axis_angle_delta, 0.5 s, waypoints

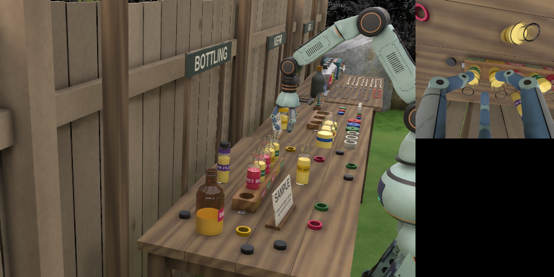R 484 -77 202, 0 1 -100, 38 92 0, 45, tips 0 -30 146, 26 15 146, -26 15 147. Base. Camera 153 1870 743, 31 -90 -30, -94 -34 4

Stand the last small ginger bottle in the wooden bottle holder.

position: -9.3 7.2 -0.6; rotation: -0.48 -0.87 -0.09 0.4; gripper: 4.5; thumb: 0.0 0.0 0.0; index: 0.1 0.0 0.0; middle: -0.1 0.0 0.0
base: 0.0 0.0 0.0
